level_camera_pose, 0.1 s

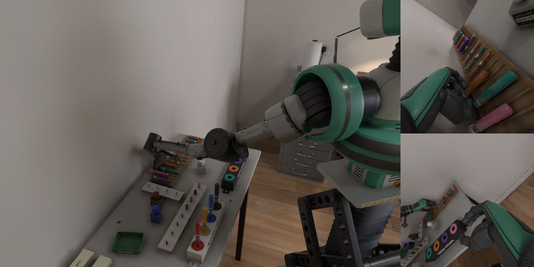R 283 736 1154, -71 30 -64, -51 40 76, 26, tips 15 27 124, 24 67 125, 6 68 125, -10 40 67, -21 39 60. L -176 840 1067, -28 95 12, -39 0 -92, 13, tips 18 -27 107, 17 -66 109, 6 -43 74, -10 -40 66, -21 -39 60. Base. Camera 840, 0 54 84, 100 0 0
R571684538429530436449540576026t500500500i500500500m500500500r500500500l500500500 L456710517472595512461500408013t500500500i500500500m500500500r500500500l500500500 B500500500

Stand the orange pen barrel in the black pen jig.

Rl500499499 L456709516472595512461500408014t500501500i500499499
